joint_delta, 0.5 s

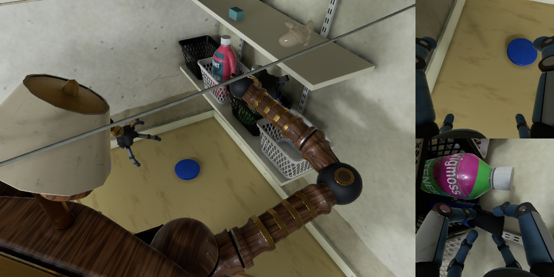R joints 53 105 -76 107 -132 83 -58, 864 -323 727, 83 -30 -47, 7 -77 63, 62, tips 0 -39 176, 42 -4 177, -4 42 177, -36 0 175. L joints 57 61 -85 79 -110 54 -60, 868 339 187, 48 -33 -81, 10 -90 43, 195, tips 0 129 166, 129 0 166, 0 -129 166, -129 0 166. Torso joints 524. Camera -179 -361 1395, 69 20 -69, 30 -95 2

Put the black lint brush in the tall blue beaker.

R498482482501508497504485t500500500i495504498m504494498r501500499 Lt500500500i500500500m500500500r500500500
